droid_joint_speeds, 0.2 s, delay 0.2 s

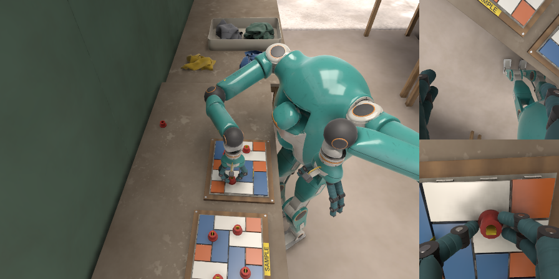R joints 80 22 -60 91 71 -99 112, 426 40 50, 2 1 -100, 85 -53 1, 26, tips 0 -22 145, 12 19 146, -12 23 147. L joints 83 101 -43 121 -62 104 -43, 322 346 284, 0 0 -100, 0 -100 0, 126, tips 0 75 145, 12 -74 147, -12 -74 147. Torso joints 476. Base. Camera 782 627 995, -29 -63 -72, -89 46 -5

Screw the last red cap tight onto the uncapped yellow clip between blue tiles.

[0.09, 0.55, 0.00, 0.28, 0.36, 0.06, -0.66, 0.71, 0.000, 0.000, 0.000, 0.000, -0.010, 0.000, 0.000, 0.000, 0.000, 0.02, -0.01, 0.01, 0.00, 0.00, 0.01, 0.02, 0.00, 0.000, 0.000, 0.000, 0.000, 0.000, 0.000, 0.000, 0.000, 0.000, -0.002, 0.000, 0.000, 0.00]
